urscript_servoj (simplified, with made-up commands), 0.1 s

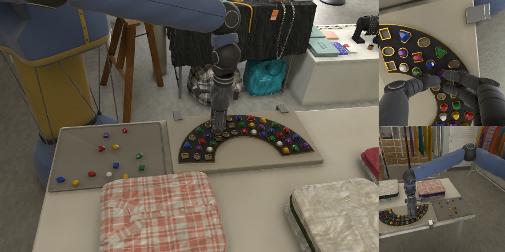R joints 106 4 -115 76 -71 21 34, 856 105 24, 0 0 -100, -62 78 0, 5, tips 0 -15 159, 15 13 161, -15 13 161. Torso joints 521. Base. Camera 1339 -530 725, -52 54 -66, 70 71 3
servoj([1.8539, 0.0671, -2.0084, 1.3283, -1.2321, 0.3684, 0.5923])
rq_move(246)
set_thumb([0.000, -0.015, 0.159])
set_index([0.015, 0.013, 0.161])
set_middle([-0.015, 0.013, 0.161])
set_torso([0.521])
set_base([0.000, 0.000, 0.0000])

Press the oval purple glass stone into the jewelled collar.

servoj([1.8513, 0.0664, -2.0087, 1.3281, -1.2306, 0.3659, 0.5932])
rq_move(254)
set_thumb([0.000, -0.011, 0.159])
set_index([0.015, 0.008, 0.160])
set_middle([-0.015, 0.008, 0.160])
set_base([0.000, 0.000, 0.0001])
